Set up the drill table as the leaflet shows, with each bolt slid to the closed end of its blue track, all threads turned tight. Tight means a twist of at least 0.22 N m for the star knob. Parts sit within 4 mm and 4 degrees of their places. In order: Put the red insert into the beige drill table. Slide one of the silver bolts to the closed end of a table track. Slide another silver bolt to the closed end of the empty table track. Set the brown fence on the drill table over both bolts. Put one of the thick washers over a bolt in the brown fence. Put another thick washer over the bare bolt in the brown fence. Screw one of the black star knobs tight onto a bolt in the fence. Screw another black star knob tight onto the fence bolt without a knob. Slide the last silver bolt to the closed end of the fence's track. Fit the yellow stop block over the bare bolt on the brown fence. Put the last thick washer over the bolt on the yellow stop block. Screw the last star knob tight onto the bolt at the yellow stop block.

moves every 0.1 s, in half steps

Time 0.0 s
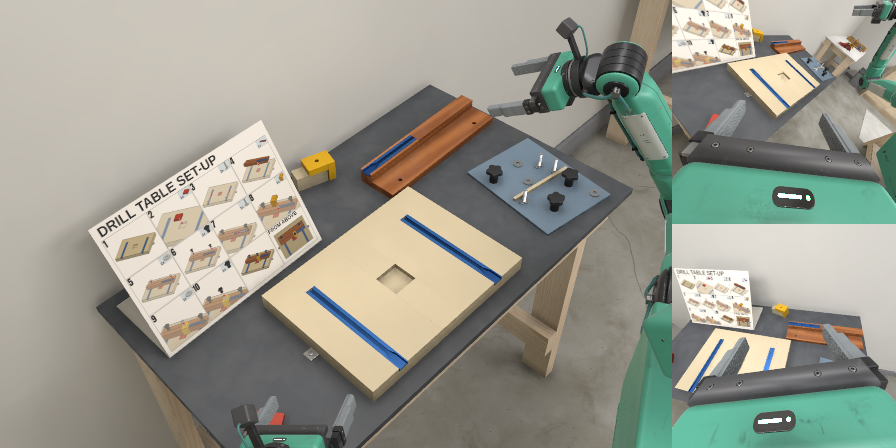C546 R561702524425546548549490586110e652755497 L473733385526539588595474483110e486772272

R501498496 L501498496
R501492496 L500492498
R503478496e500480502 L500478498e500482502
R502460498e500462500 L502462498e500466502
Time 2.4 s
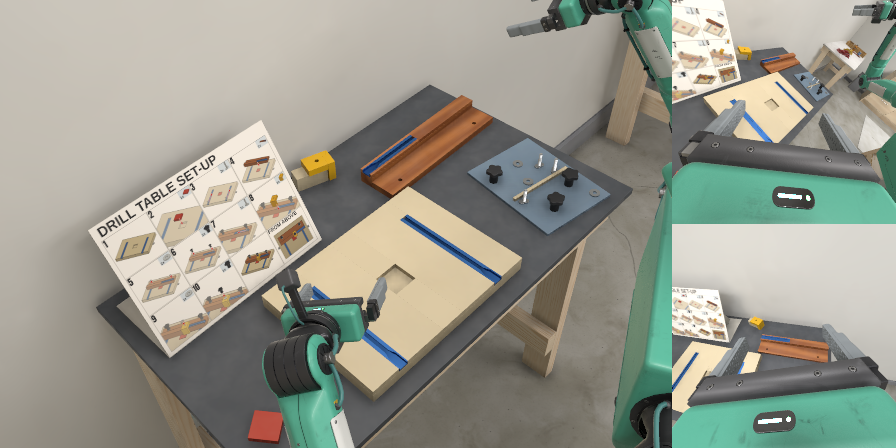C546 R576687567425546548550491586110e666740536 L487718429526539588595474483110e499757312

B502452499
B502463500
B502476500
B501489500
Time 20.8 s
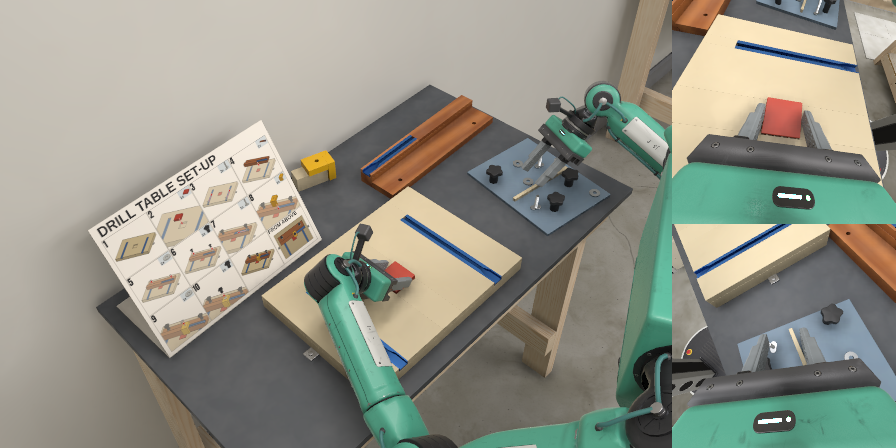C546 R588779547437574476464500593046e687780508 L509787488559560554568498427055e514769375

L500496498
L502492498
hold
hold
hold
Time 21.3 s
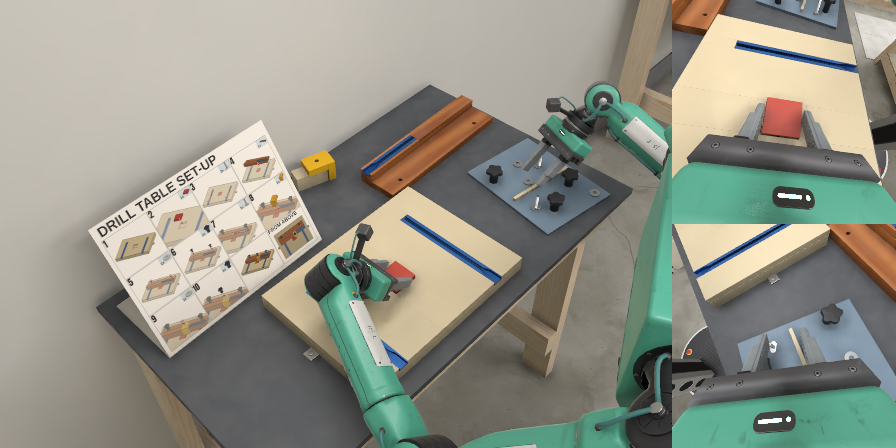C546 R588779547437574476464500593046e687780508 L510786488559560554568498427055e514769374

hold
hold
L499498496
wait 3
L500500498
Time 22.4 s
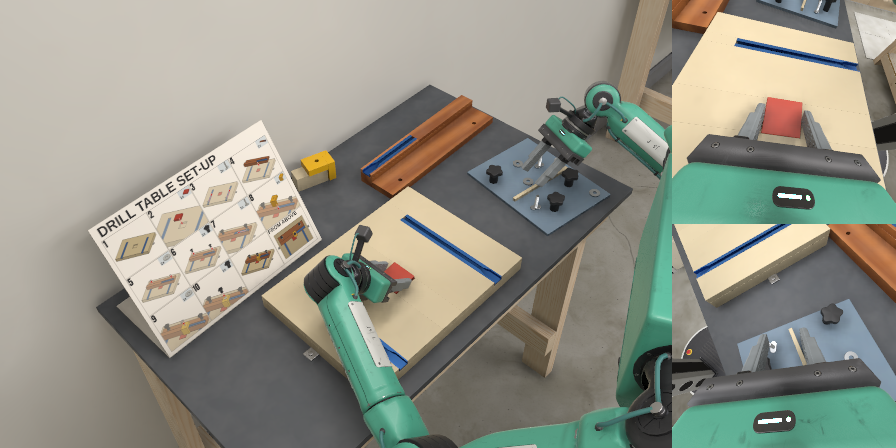C546 R588779547437574476464500593046e687780508 L509787488559560554568498427055e514769374

L501502496
hold
L501500496498500502500
hold
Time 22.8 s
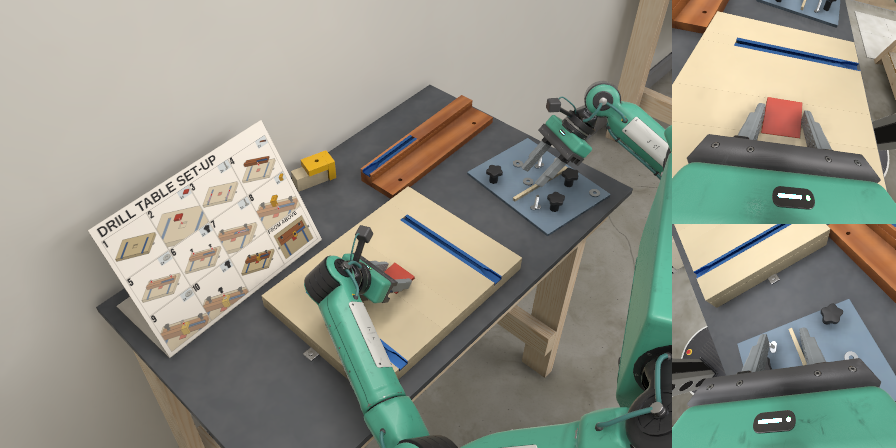C546 R588779547437574476464500593046e687780508 L509787488559561554568498427055e514769374

hold
L501500496500500500515
hold
hold
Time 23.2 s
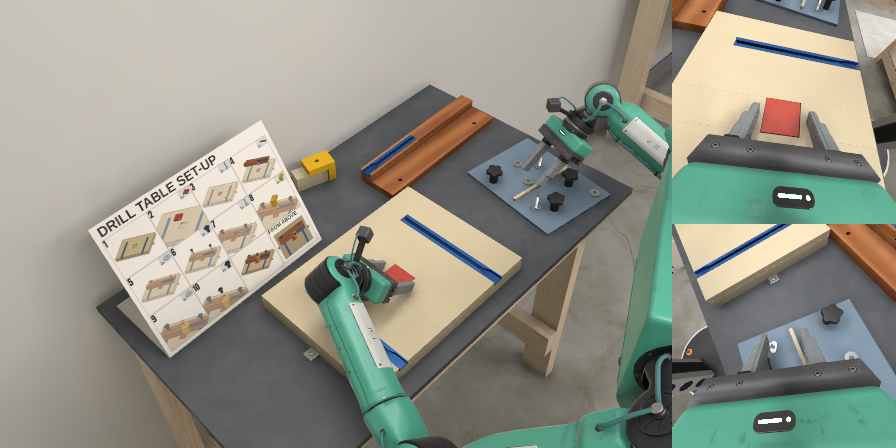C546 R588779547437574476464500593046e687780508 L509787487559561554568499427070e514769374

L500500500
hold
hold
R503482494501502496500 L495478495498496500500
R508470489504506490500 L488458488498492500500
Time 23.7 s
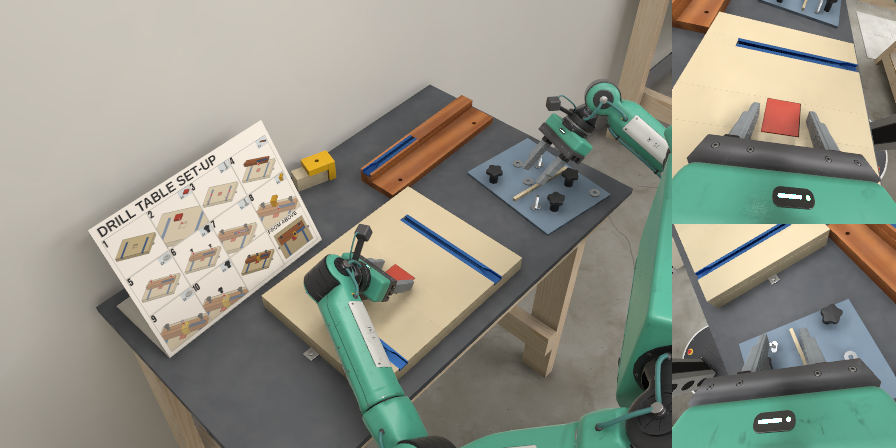C546 R588777547438575477465500594046e687779509 L508785487558561554570498428070e514768374

R520484479508514479500 L476448476500486500500
R530508468509520469500 L462454463500480500500
R528520468509520469500 L442454448500470502500
R522520475506514477500 L426452435498460502500
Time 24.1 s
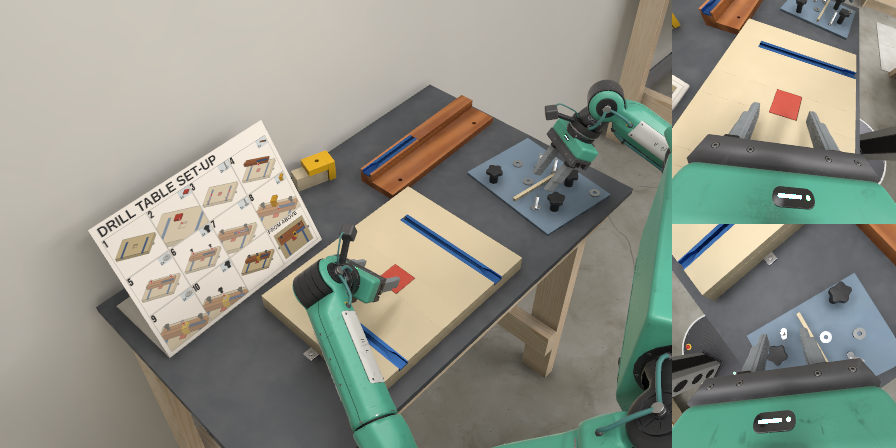C546 R593779542452587489478500598046e692775510 L498775478546562563582498442070e510767365

R512512486502508486500 L417456427498456500500e487498421
L413458425498456502500e492496424
L410460422498454502500
L410460422498454502500
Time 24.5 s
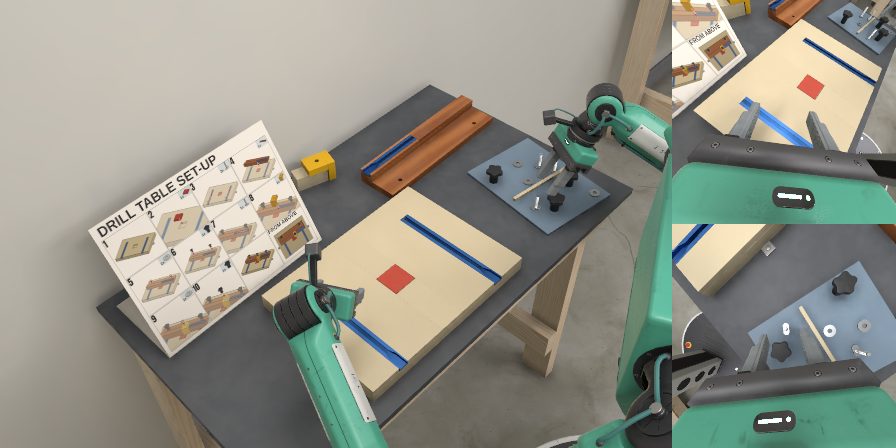C546 R594780541456589491480500598046e693774510 L479766462522564573596498473070e508765347

L412462420498454502500
L410460420498454502500
L408460418498452502500
L410462418498454502500e498482449
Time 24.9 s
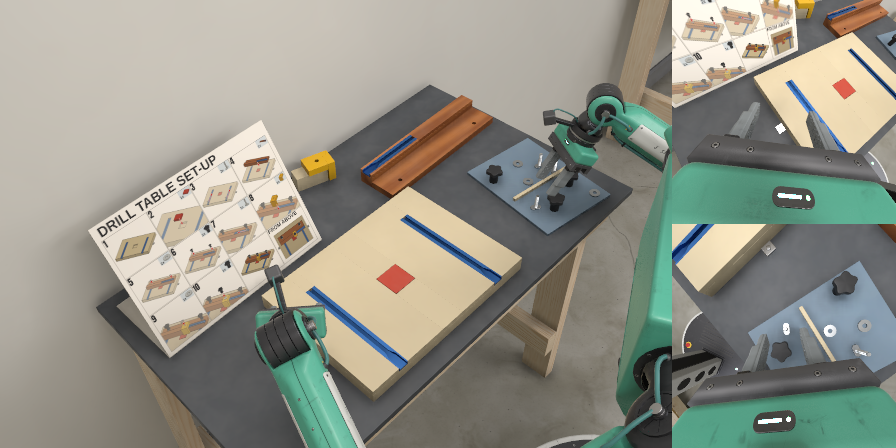C546 R594780541456589491480500598046e693774510 L460758445495566575600498508070e506761333

L412460418497456504500e497482457
L417462423497458504500
L435470439498466502500
L453478454500474502500
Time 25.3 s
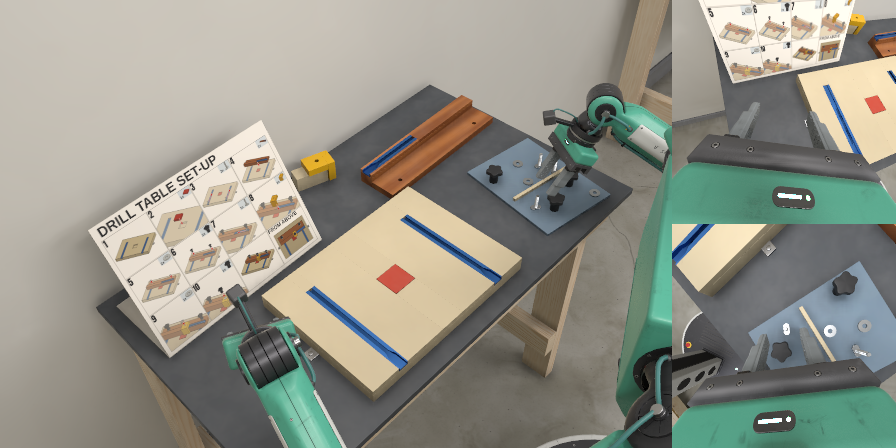C546 R594780541456589491480500598046e693774510 L444751430474567570594500535070e506757324

L476490476500486502500
L493496491
hold
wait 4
R501500496 L504498501
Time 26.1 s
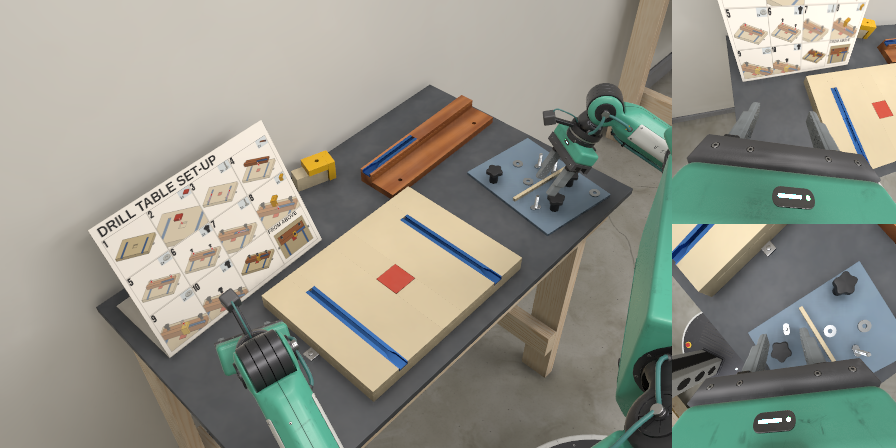C546 R594780541456589491480500598046e693774510 L442751428471567568592501538070e506756323

hold
hold
hold
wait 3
R488514498502498500475
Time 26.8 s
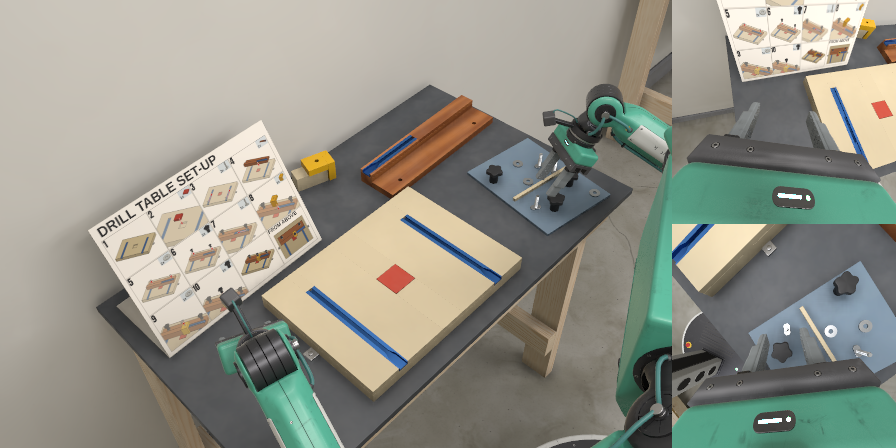C546 R594780540456589491480500598046e693774510 L442751428471567568592501538070e506756323

R474532496502496500500
R475538494
R485534495500498500500
R492532497
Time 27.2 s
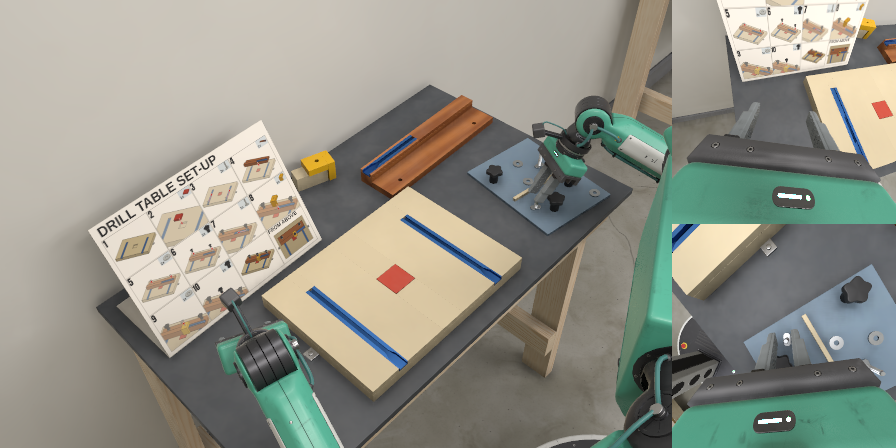C546 R589787540456589490478500597021e691776510 L442751428471567568592501538070e506756323

R496530497
R498518498
hold
hold
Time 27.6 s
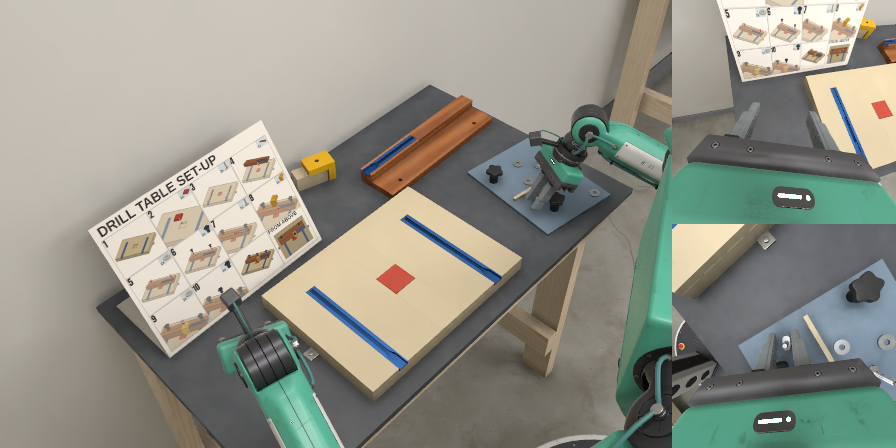C546 R589792540456589490478500597021e691776508 L442751428471567568592501538070e506756323

R502498498500500500479
hold
hold
hold
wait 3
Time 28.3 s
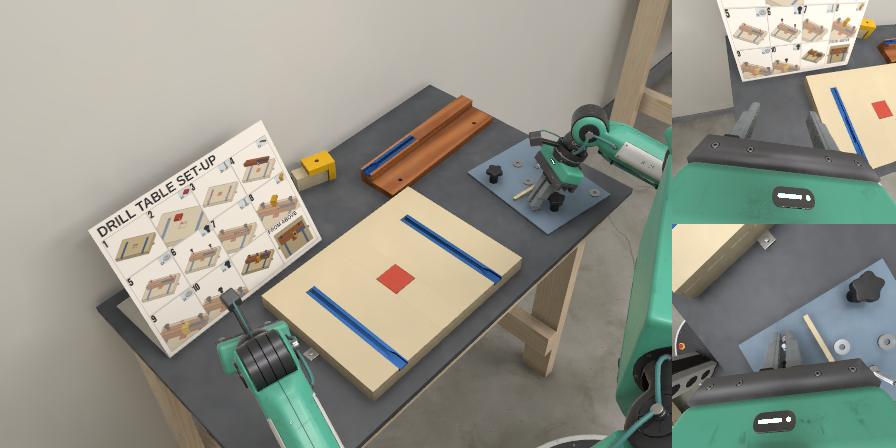C546 R589792540456589490478500597006e692776508 L442751428471567568592501538070e506756323

hold
hold
hold
R500480500
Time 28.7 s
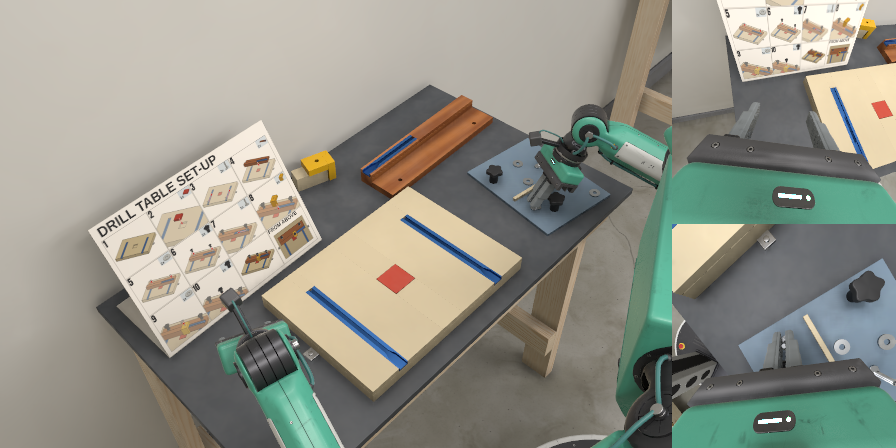C546 R589792540456589490478500597006e692776508 L442751428471567568592501538070e506756323

R500458500e487498518
R498442502e483494530
R498436502
R500444502
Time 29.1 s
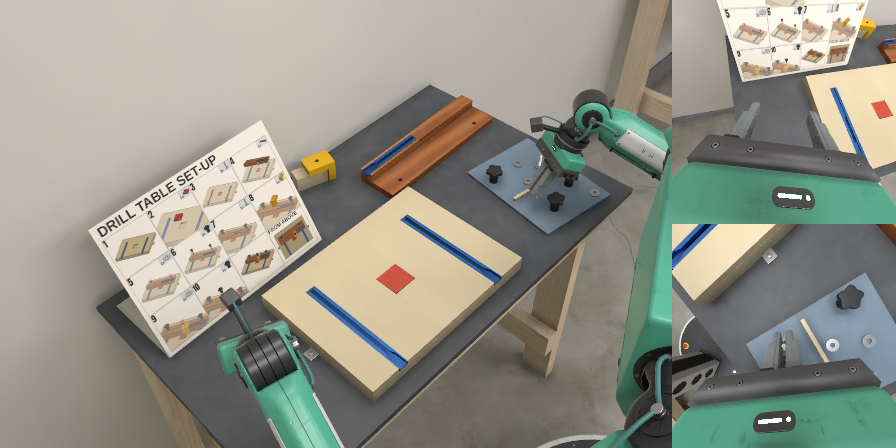C546 R588781540456589490478500597006e689775514 L442751428471567568592501538070e506756323

R500458500
R500476500
hold
hold
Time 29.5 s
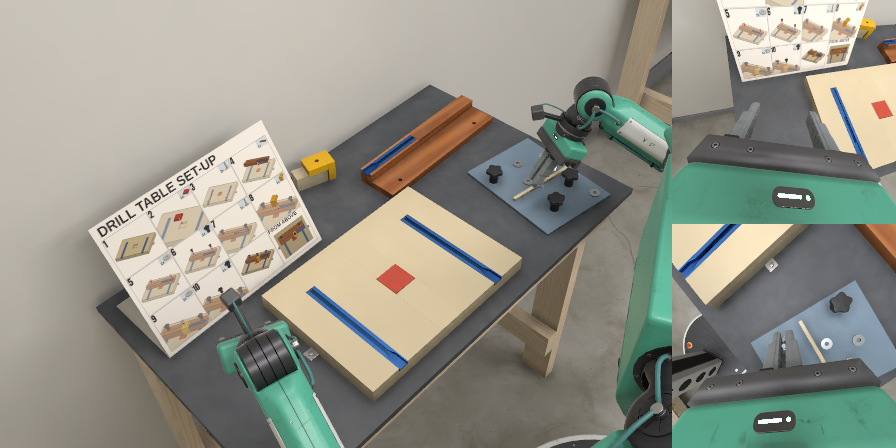C546 R588775540456589490478500597006e687773518 L442751428471567568592501538070e506756323

hold
R500498498
R497498495
R491498492
R482496489
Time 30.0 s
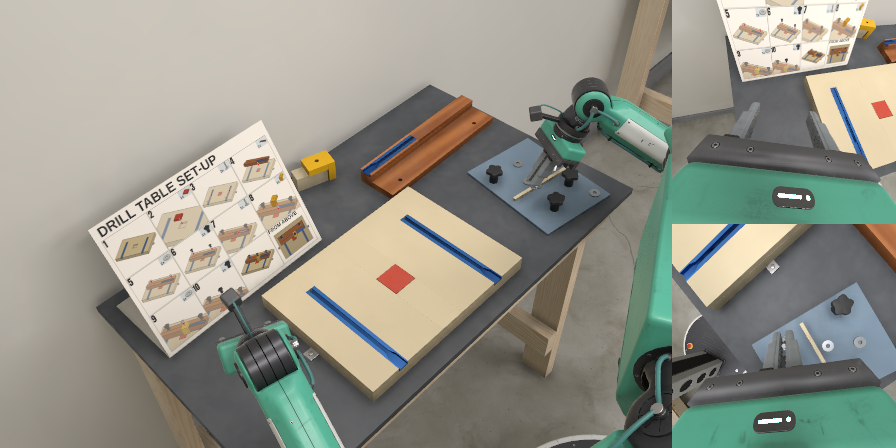C546 R586776539456589490478500597006e687773518 L442751428471567568592501538070e506756323

R474494488
R468494483500498502500e472504522
R463494480e466506523
R458492475e461502530
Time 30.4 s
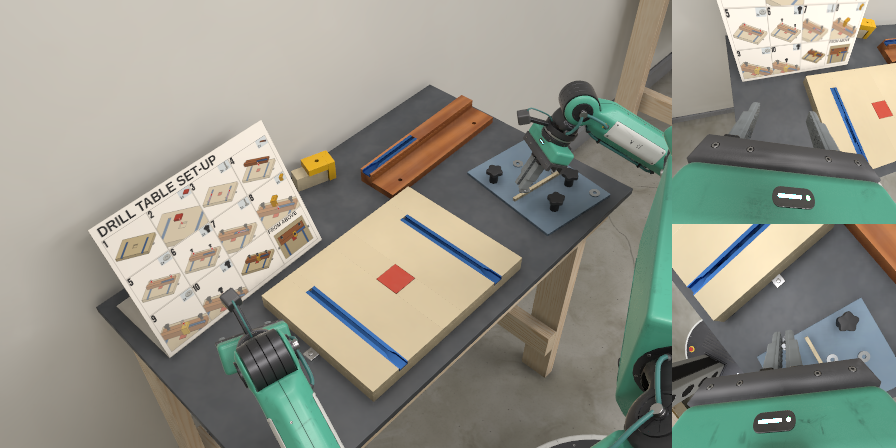C546 R579775536456589490477500597006e682774522 L442751428471567568592501538070e506756323

R454488472e458498534
R450488469500498500500e453496537
R451486465e449494538
R449484463500498500500
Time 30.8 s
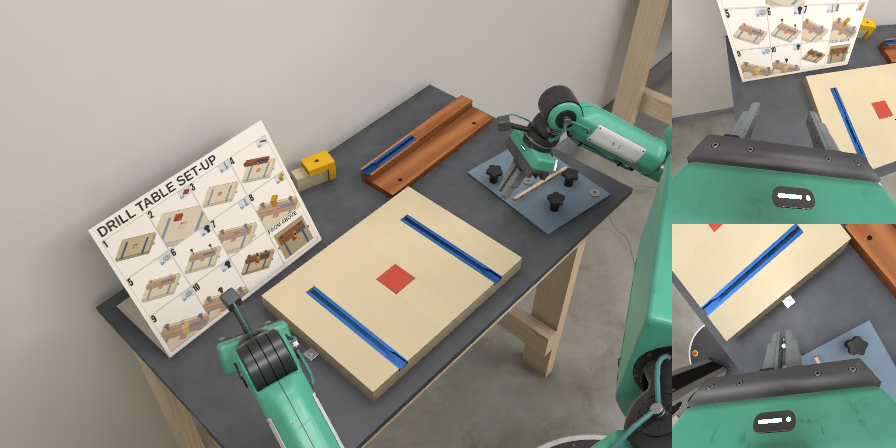C546 R568772529456589489476500597006e672773530 L442751428471567568592501538070e506756323

R449482463
R450482459500498502500
R450480457500498502500
R450478457e435486536
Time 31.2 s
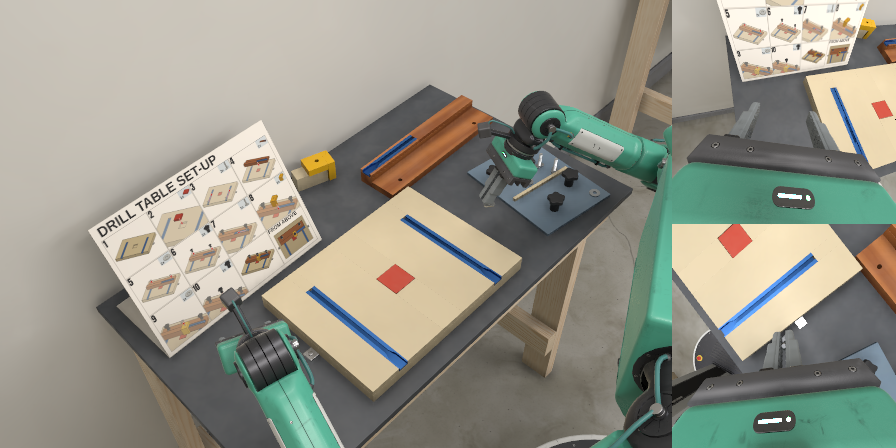C546 R557769521456589489475500597006e659771537 L442751428471567568592501538070e506756323

R453478456500498500500e435480536
R455478454e432482531
R457478452e431484525
R458478448e427482524
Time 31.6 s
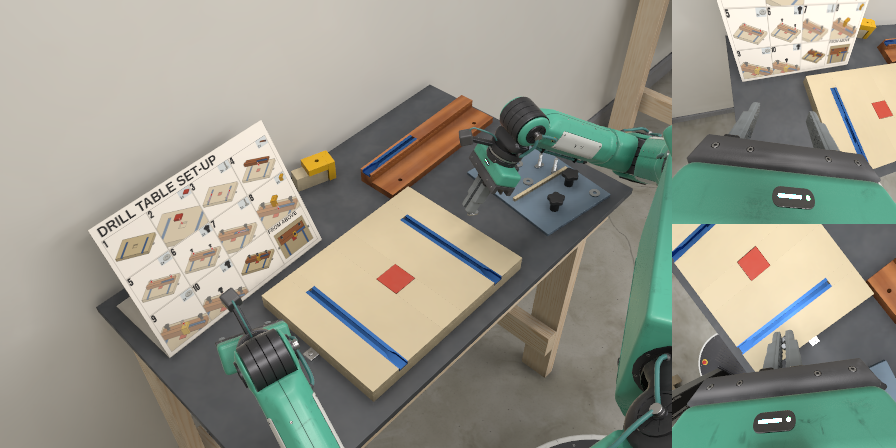C546 R547764511456589489474500597006e645767544 L442751428471567568592501538070e506756323

R458478448e427478522
R460478447e427472522
R464478445500502502500e429466523
R470480448500504502500e436460522
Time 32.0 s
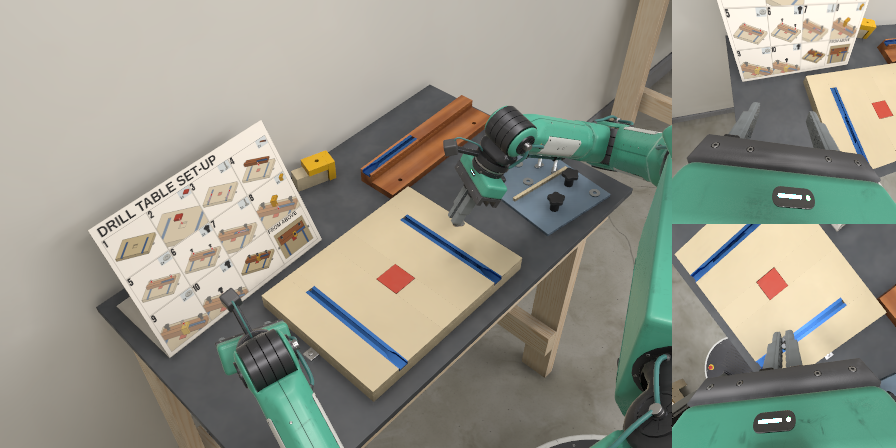C546 R538760499456589489475499597006e629761549 L442751428471567568592501538070e506756323

R474482451498506500500e441452525
R479488458498508500500e449444524
R483492467500510500500e461438528
R490496476500512502500e471434526
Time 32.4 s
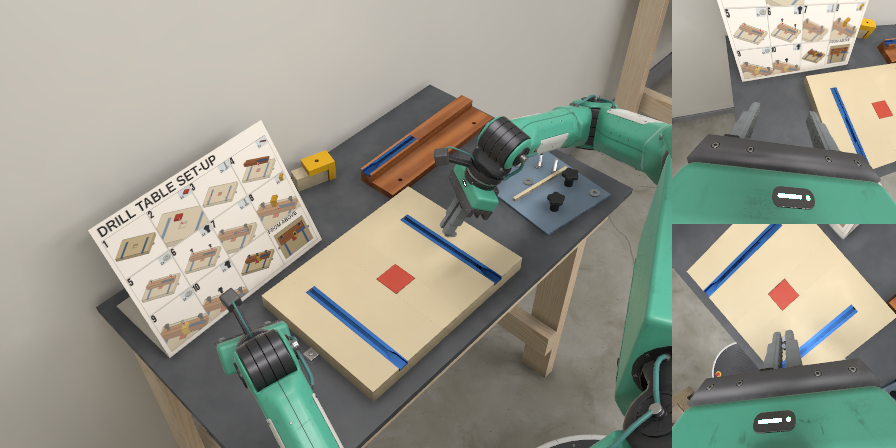C546 R533758491455589492482499598006e618750554 L442751428471567568592501538070e506756323

R494498485500514500500e479432527
R499502494500516500500e488434524
R502502500500516500500e494436521
R503504505498516500500e499440518
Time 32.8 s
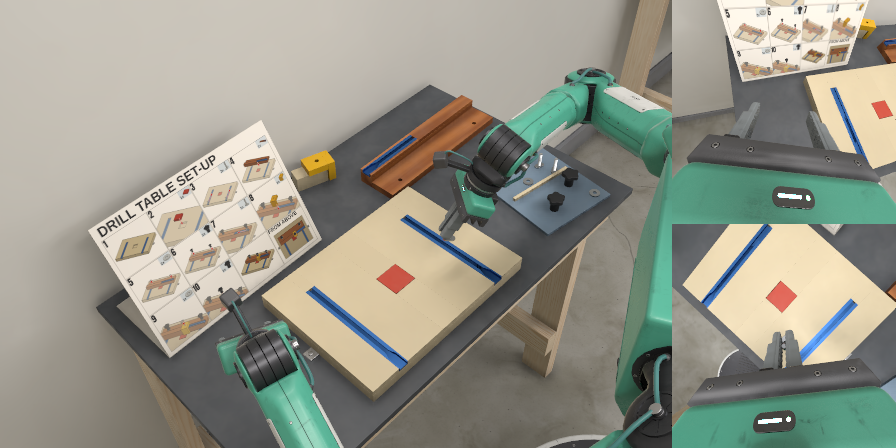C546 R533759490455589498493499600006e615735560 L442751428471567568592501538070e506756323

R505504509498518500500e501442516
R506504513500516500500e502448512
R508504515500516500500e508452513
R508502515500516500500e505458509
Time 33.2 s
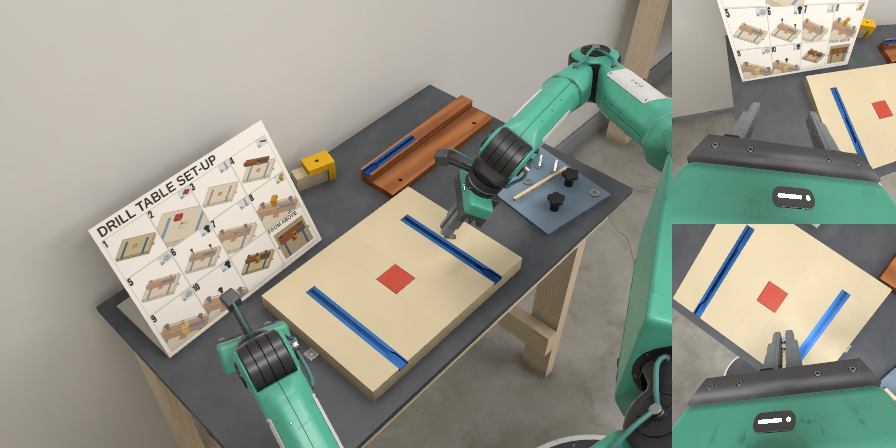C546 R534761493455589503506500600006e616724563 L442751428471567568592501538070e506756323

R508502515500514500500e503464505
R508502515500512500500e507470505
R508502513500510500500e506476503
R506500511500510500500e502476502
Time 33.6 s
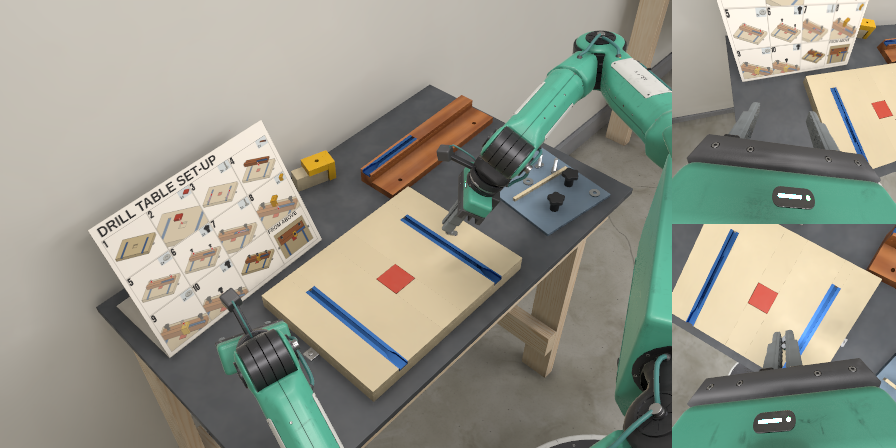C546 R535761496455589506515500599006e618717564 L442751428471567568592501538070e506756323

R506500511500508500500e502480500
R505500509500506500500e502486500
R503500505e500490500
R502498500500502500500
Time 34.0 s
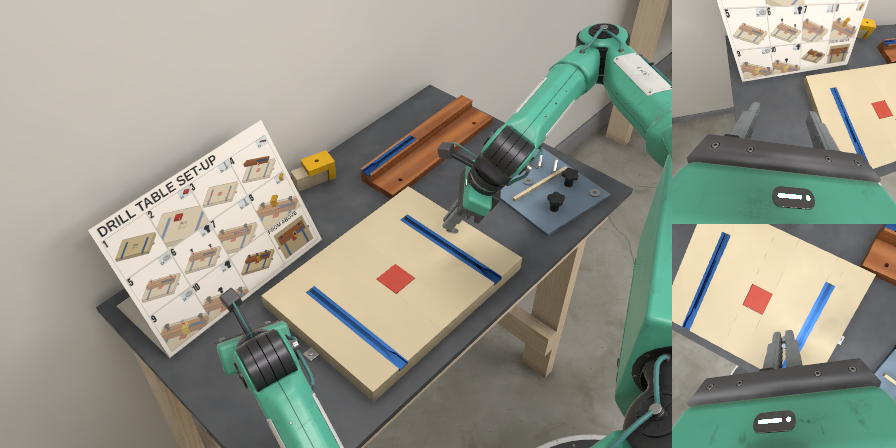C546 R535762498456589508519500598006e619713565 L442751428471567568592501538070e506756323

hold
R502498498
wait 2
R488506472502508500500
R473516443502516500500
